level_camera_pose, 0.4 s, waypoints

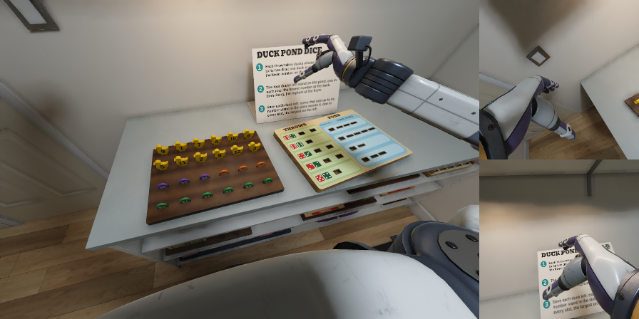R 188 186 528, -66 48 57, 28 -55 79, 96, tips 15 -12 123, 24 105 124, 6 106 125, -10 41 66, -22 39 60. L -508 69 367, 0 100 0, 25 0 -97, 96, tips 15 12 123, 21 -106 124, 4 -106 125, -13 -107 122, -28 -104 102. Base. Head -15 51. Camera 1287, 0 78 63, 100 0 0
R547547382434548557528445579096t500500500i500500500m500500500r500500500l500500500 L373517342500600500525500403096t500500500i500500500m500500500r500500500l500500500 B500500500 E500500

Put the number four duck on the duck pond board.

R519559372444576532510468594096m499500500
